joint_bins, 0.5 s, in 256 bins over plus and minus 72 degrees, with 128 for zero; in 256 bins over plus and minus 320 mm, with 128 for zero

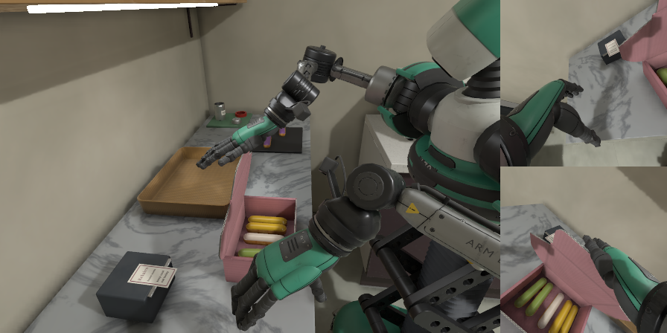R joints 117 40 -95 116 64 -74 81, 522 -41 226, 12 10 -99, 99 2 13, 30, tips 57 104 74, 27 144 96, 5 153 102, -18 144 97, -40 123 85. L joints 91 76 -72 126 65 -78 54, 484 257 184, 1 0 -100, -100 -5 -1, 96, tips 15 12 123, 21 -106 124, 4 -106 125, -13 -107 122, -28 -104 102. Torso joints 224. Base. Camera 523 535 564, -2 -88 -48, -100 5 -5

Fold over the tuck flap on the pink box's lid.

124 128 120 146 97 122 148 79 128 128 128 128 128 128 128 128 128 128 128 128 128 128 128 128 128 128 129 128 128 128 255 128 128 128 128 128 128 128 128 128 128 128 128 128 128 128 128 128 128 128
